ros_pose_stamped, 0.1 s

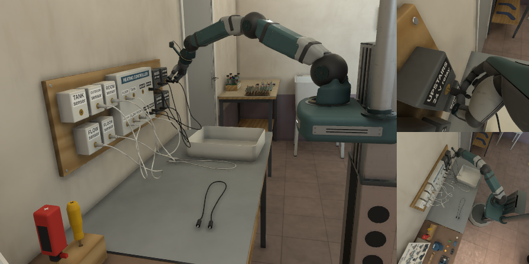R 768 -359 360, 62 33 -71, 0 -91 -42, 2, tips 18 34 107, 20 57 108, 7 45 62. Base. Camera 173 1136 566, 28 -92 -28, -96 -28 -5
pose: {position: {x: 0.7677, y: -0.3588, z: 0.3602}, orientation: {x: -0.922, y: 0.069, z: -0.321, w: 0.204}}
gripper: {position: 0.0023}
thumb: {thumb_x: 0.0175, thumb_y: 0.0337, thumb_z: 0.1066}
index: {index_x: 0.0196, index_y: 0.0569, index_z: 0.1084}
middle: {middle_x: 0.0067, middle_y: 0.0450, middle_z: 0.0625}
base: {forward: 0.0000, left: 0.0000, turn_left: 0.000}

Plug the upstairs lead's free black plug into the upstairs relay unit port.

pose: {position: {x: 0.7701, y: -0.3598, z: 0.3634}, orientation: {x: -0.915, y: 0.085, z: -0.337, w: 0.207}}
gripper: {position: 0.0000}
thumb: {thumb_x: 0.0182, thumb_y: 0.0395, thumb_z: 0.1036}
index: {index_x: 0.0204, index_y: 0.0492, index_z: 0.1040}
middle: {middle_x: 0.0067, middle_y: 0.0450, middle_z: 0.0624}
